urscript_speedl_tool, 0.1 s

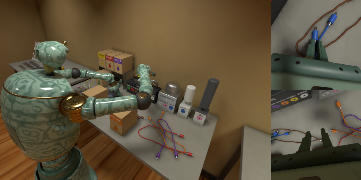R 108 545 875, 17 97 18, 75 -1 -66, 29. L -113 708 1061, 50 85 -18, -32 -1 -95, 9. Base. Camera 732, 2 51 86, 100 -4 0

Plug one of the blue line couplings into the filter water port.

speedl(in_tool([0.000, 0.000, 0.000, 0.00, 0.00, 0.00]), a=5) # right
rq_move(188) # right
speedl(in_tool([0.001, -0.005, 0.001, -0.04, 0.00, -0.01]), a=5) # left
rq_move(203) # left
set_base([0.000, 0.000, 0.00])
